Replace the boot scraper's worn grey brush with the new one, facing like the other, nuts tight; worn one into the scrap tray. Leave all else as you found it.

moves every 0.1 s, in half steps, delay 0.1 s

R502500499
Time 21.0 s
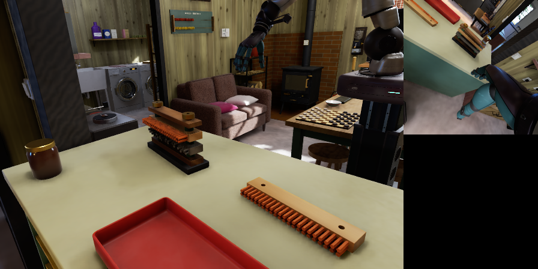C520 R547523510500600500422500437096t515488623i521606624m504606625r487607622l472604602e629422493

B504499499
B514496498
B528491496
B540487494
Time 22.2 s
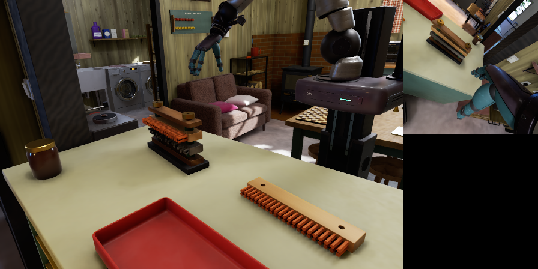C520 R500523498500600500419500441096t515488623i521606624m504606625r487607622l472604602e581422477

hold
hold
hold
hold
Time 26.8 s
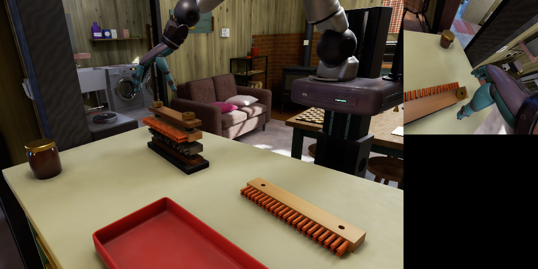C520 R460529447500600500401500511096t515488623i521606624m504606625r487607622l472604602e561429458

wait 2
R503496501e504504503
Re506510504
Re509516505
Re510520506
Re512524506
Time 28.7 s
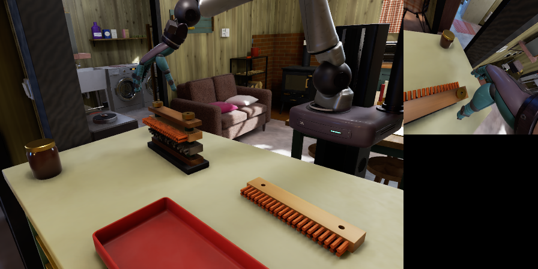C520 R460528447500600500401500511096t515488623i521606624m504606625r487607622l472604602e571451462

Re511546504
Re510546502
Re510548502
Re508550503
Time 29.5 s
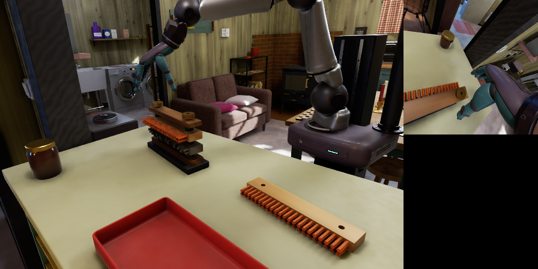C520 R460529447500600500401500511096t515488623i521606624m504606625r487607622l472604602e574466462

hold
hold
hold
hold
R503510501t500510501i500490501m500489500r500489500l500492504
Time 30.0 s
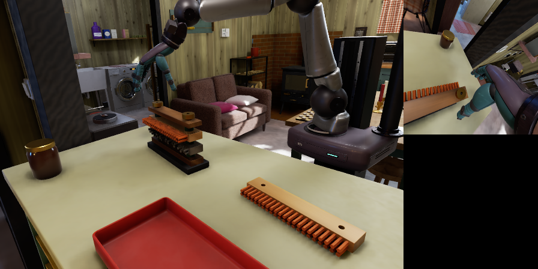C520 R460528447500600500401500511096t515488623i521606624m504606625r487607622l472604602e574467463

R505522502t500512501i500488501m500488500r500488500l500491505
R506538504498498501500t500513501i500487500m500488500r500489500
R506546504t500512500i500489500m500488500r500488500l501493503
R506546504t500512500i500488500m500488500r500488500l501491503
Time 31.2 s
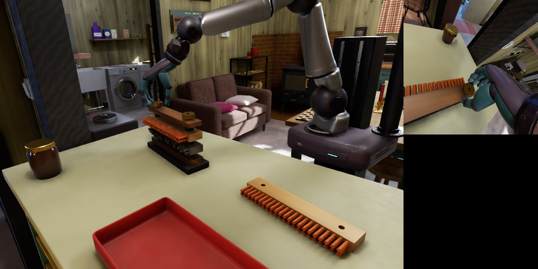C520 R461540447500600500401500510040t515521624i521575625m504578625r488578622l473580609e574468462

hold
hold
hold
Rt500512500i500488500m500488500r500488500l500490500
hold
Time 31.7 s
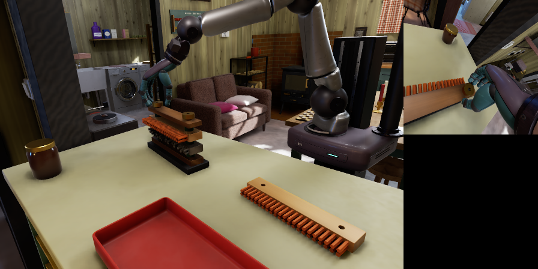C520 R461540447500600500401500510041t515519624i521575625m504575625r488575622l473577610e574468462

Rt500505500i500495500m500496500r500494500l500494500
Rt501511497i500495498m500498499r500496500l500495500
Rt503527491i499487496m500495498
Rt505539483i499479493m500490496
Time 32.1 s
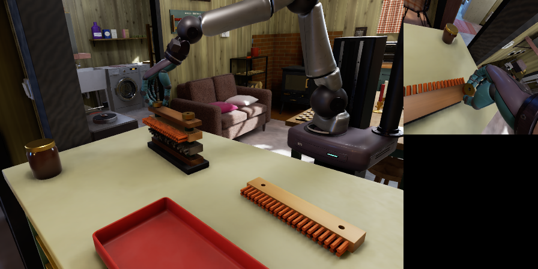C520 R461540447500600500401500510025t515527624i521568625m504567625r488566622l472568610e574468462

R500498500500488500500t505538483i499478493
R498498501500466500500i499477492m501490496r500498500l500497500
R496498502500438500500t505535485m501491497
R496498502500416500500t504531487i500479493m501492497
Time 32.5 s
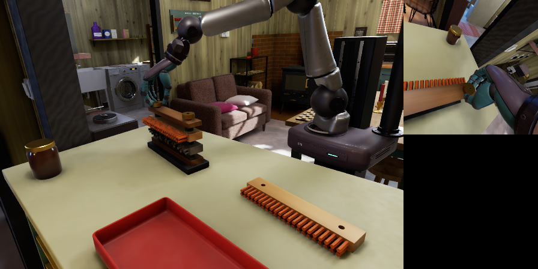C520 R461540447501600500400501494023t515529624i520568625m504566624r488564622l472565610e573468466

R496496502500400500500t503526490i500484495m500494498
R498496501498390501500t502523492i500485496m500495499
R497496499496384502500t502521493i499486496
R497496499496380502500t502520494m500496499
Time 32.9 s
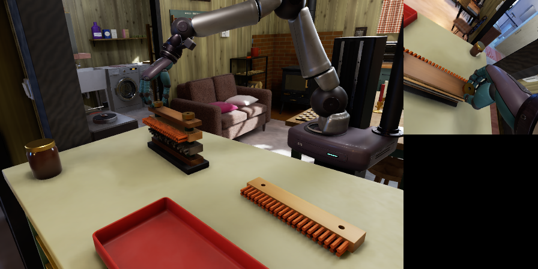C520 R461540448501600501422502438024t515528624i521568625m504566625r488563622l472564610e566472479

R499496498496386502500t501518495i499487497
R499496498496400502500t501518495i499488497m501497499
R502498499498424501500t500517495
R502498499498454501500i500489497
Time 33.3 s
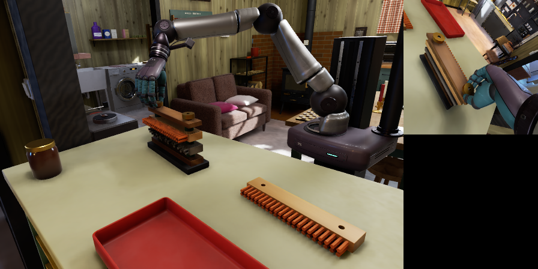C520 R460540448500600500470500405024t516527624i521568625m504565625r488563622l472564610e552484488

Ri500488497
Rt500519494i500487497
Rt500520494
Rt500518495i499488497
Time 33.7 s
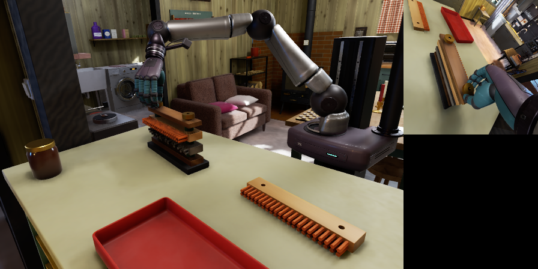C520 R460540448500600500479500402024t516528624i522568625m504566625r488563622l472564610e549486489

Rt500511497i499492498m500498499
R501498493t500505499i500497499m500499500
R500498487t500499500i500501500m500501500r500501500l500501500
R483498479500504500500t500498500i500503500m500503500r500503500l500503500
R460498472500506500500t500498499i500506500m500506500r500505500l500505500
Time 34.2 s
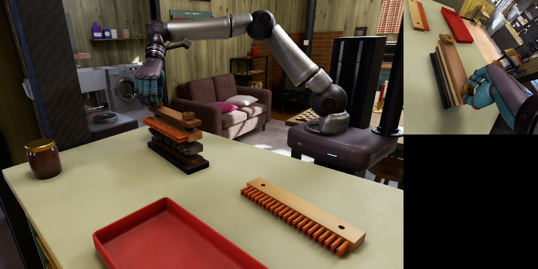C520 R460540447500600500479500402029t516523625i522568625m504566625r488564622l472565610e549486488

R455500457500510500500t499494499i500508500m500510500r500511500l500515500
R468500442500512500500r500511500l500512500
R499498438500512500500t500498499r500509500
R529496444500512500500t500501500l500502499
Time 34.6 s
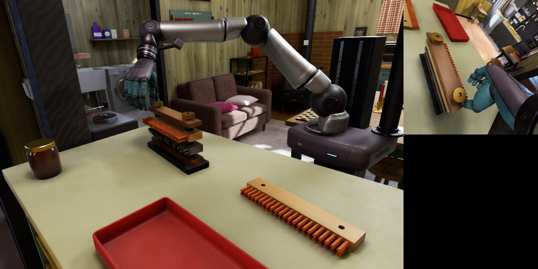C520 R453540440501600500473500404048t514514624i522576625m504576625r488575622l472578610e544489483

R550496470500512500500t502502500
R564496498500512500500t505501501
R551498533500514500500t506498501
R532500558500514500500
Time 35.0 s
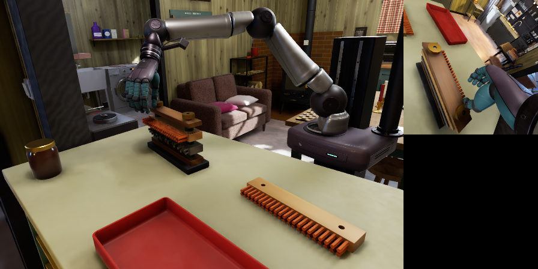C520 R460539435501600500467500405042t514520624i522577625m504577625r487578622l472579609e553482483

R495502564500514500500t502495501
R467502556500512500500t499494501
R446500530500512500500
R436500502500512500500t495498500
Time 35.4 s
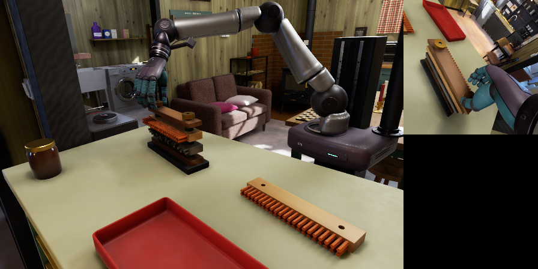C520 R460539444501600500460500408048t520514625i522577625m504577625r487578622l472579609e553482486

R451498468501512502500t495501500
R474498446501512502500t495504499
R509496440501512502500t498505499
R538496453500512500500t500505499e535472490
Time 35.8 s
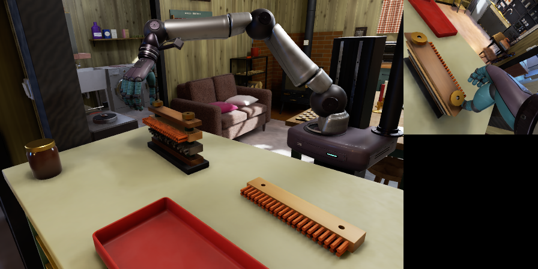C520 R451540439501600500453500412049t512512624i521577625m504577625r487578622l472579609e548485481

R557496480498512501500t503504500
R563498512500512500500t505501501
R547498542500512500500t505497501
R523500562500514500500t503495501
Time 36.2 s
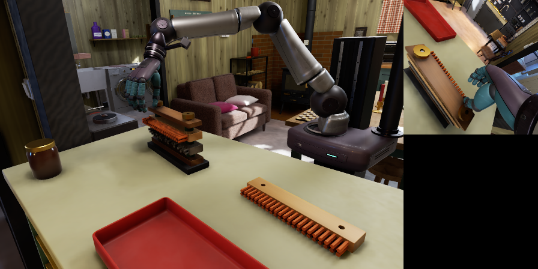C520 R459539436500600500448500415040t515522624i522577625m504577625r488578622l472579609e557478482

R486500564500514500500t500494501
R459502553500512500500t498494501
R441500526500512500500t494495500
R437502493500512500500t493501499
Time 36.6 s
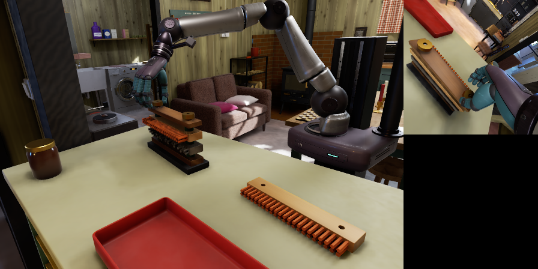C520 R457539445500600500441500419050t520512625i521577625m504577625r488578622l472579609e556480484

R458500463501512502500t494504499
R484498443501512502500
R519496447501512502500t499504500
R545494459500512500500t502504500
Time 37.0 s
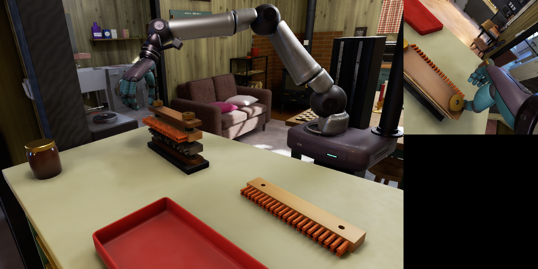C520 R450539440500600500436500424048t511514624i521577625m504577625r487578622l472579609e552481479

R559496489500512500500
R562498519500512500500t505499501
R541500549500512500500t504496501
R514500566500512500500t502494501
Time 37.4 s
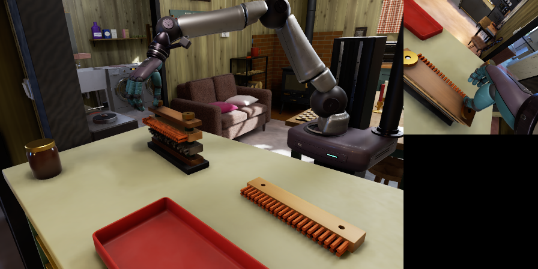C520 R459539437500600500431500428040t516522624i521577625m504577625r488578622l472579609e562475479

R479500563500514500500t500493500
R453500549500514500500t496494500
R438502519500512500500t493498500
R440502486500512500500t493503500
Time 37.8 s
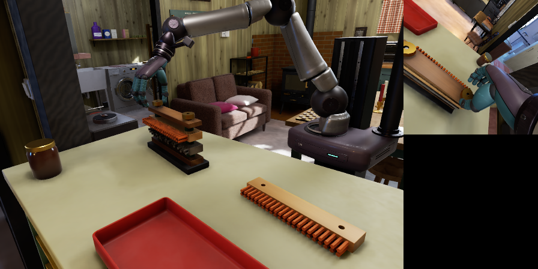C520 R455539447500600500425500434052t518510625i521577625m504577625r488578622l472579609e559477480

R466500456501512502500t496506500
R493498444501512502500t499507500
R527496449501512502500t501506500
R551496467500512500500t504504500
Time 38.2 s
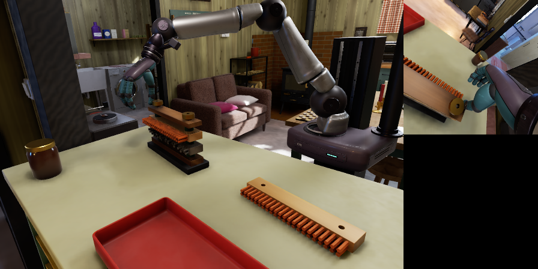C520 R449539440500600500421500439045t510517624i521577625m504577625r488578622l472579609e556478476

R562498499500512500500t505500500
R559498530500512500500
R534500557500512500500t503495500
R504500569500512500500t500493500
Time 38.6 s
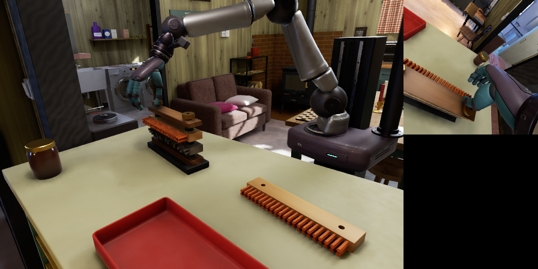C520 R458539439500600500417500445040t517522624i521577625m504577625r488578622l472579609e565472475

R471500560500514500500t498493500
R447500543500514500500t494496500
R440500509500512500500t493502500
R446500475500512500500t495506500
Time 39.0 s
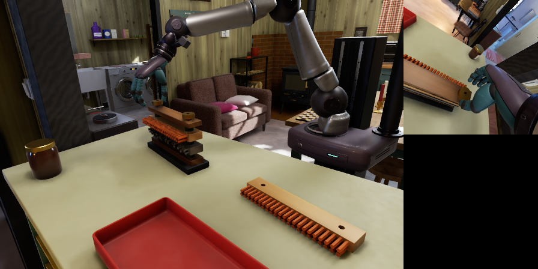C520 R454538448500600500413500451052t516510624i521577625m504577625r488578622l472579609e561475476

R473498453501512502500t498507500
R504498443501512502500t501507500
R536498454501512502500
R559498474500512500500t505502501
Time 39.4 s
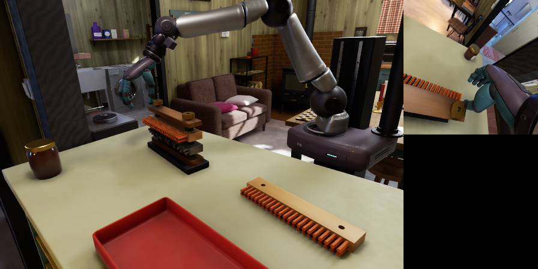C520 R449539441500600500410500457043t510519624i521577625m504577625r488578622l472579609e560475471

R562498508500512500500t505498501
R552498539500512500500t504495501
R525500561500512500500t501494501
R495500569500512500500t499493500
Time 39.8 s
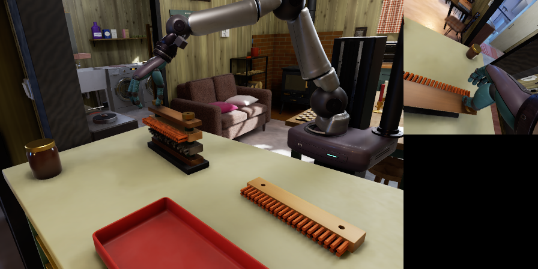C520 R458538442500600500407500464041t519521624i521577625m504577625r488578622l472579609e568470470

R464500555500512500500t496494500
R441500535500512500500t494499500
R441500497500512500500t494503500
R453500467500512500500t497506500
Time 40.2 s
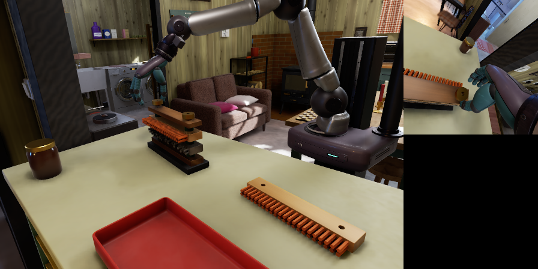C520 R452538450500600500404500471051t514511625i521577625m504577625r488578622l472579609e563473471

R484500448500512500500t500505499
R513498445501512502500t502504499
R543498460501512502500t503501500
R561498484501514502500t503497501
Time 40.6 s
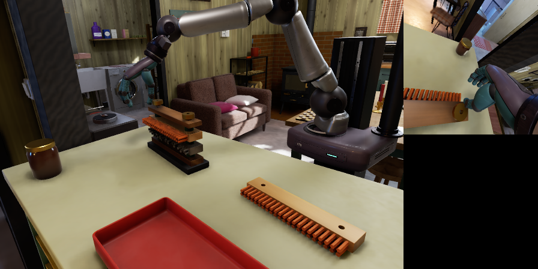C520 R449538442500600500403500477041t513521623i521577625m504577625r488578622l472579609e562473465

R563500521500514500500t502496501
R552500548500512500500t500495500
R538500546500508500500t499496500
R526500527
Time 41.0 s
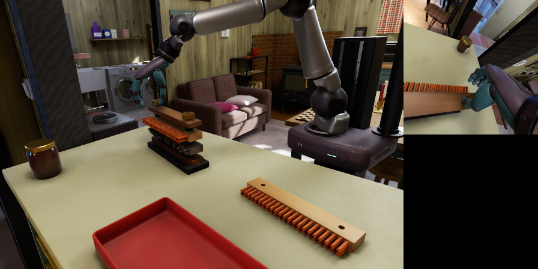C520 R458538445500600500401500485046t516516624i521577625m504577625r488578622l472579609e572469465

R517500507t499500500
R508500503t499501500
hold
hold
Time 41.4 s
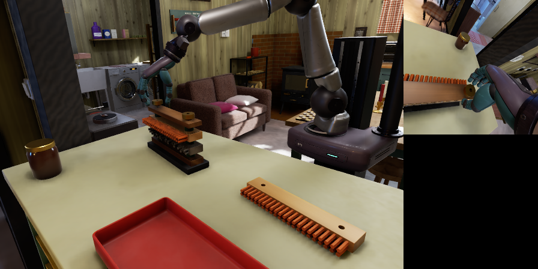C520 R461539447500600500401500486046t515516624i521577625m504577625r488578622l472579609e573468466

hold
R503498501t500504500i500496500m500497500r500496500l500495500
Rt500512500i500488500m500489500r500488500l500487500
Rt500512500m500489500r500488500
Rt500502500i499499500m499500500r500495500l501496500
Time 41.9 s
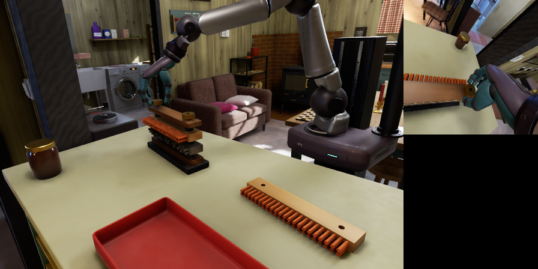C520 R461539447500600500401500486028t515525624i522568626m504568625r487568622l472569609e573468466

Rt501507498i499497499m500500499r500497500l501498500
Rt501515496i499493498m500498499
Rt502520494i500489497m500494498r500496500l500497500
R501498502500492500500t501514497i500491498m500496500
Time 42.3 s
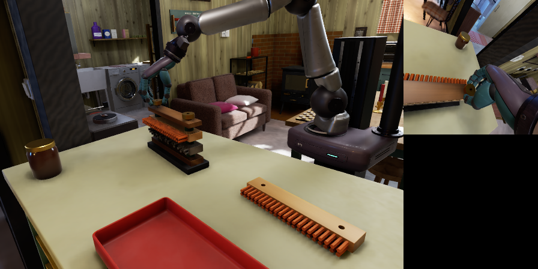C520 R461539447500600500401500486025t515528624i521568625m504568624r487565622l473567609e573468466

R501496502500480500500
R501496502500470500500t501515496i499490498m500495499l500499500
R502498504500464500500t501518494i499489497
R504498503500442500500t501520493m500495498e476516551
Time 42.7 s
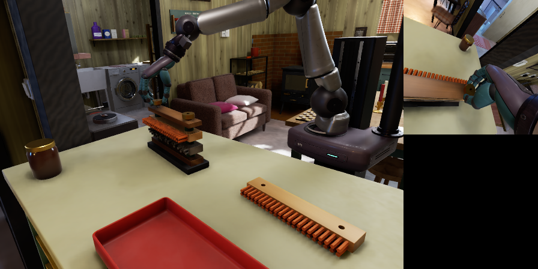C520 R461539447500600500404500472024t516528624i521567625m504568625r487563622l473565609e572469469

R502498504500416500500i500488496
R502498504497396499500t501519494m501494498
R502496504497386499500
R502496504496394500500
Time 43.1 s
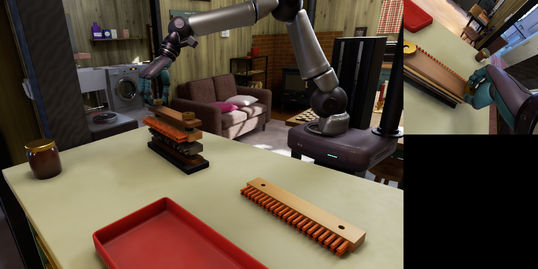C520 R461539447501600501433501426024t516528624i522567625m504568625r487563622l473565609e563475481

R502496504496410502500
R501492502498432501500
R501488502500448500500
R503490501500468500500
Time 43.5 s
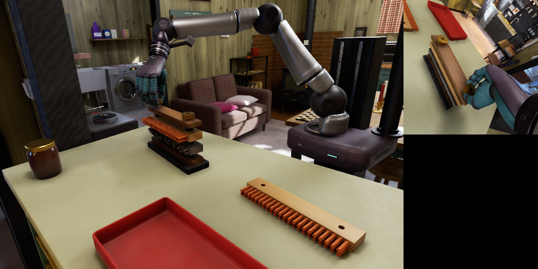C520 R461538447500600500472500404024t516528624i522567625m504568625r487563622l473565609e552483486

R503494501
R503496501500494500500
hold
R504498498
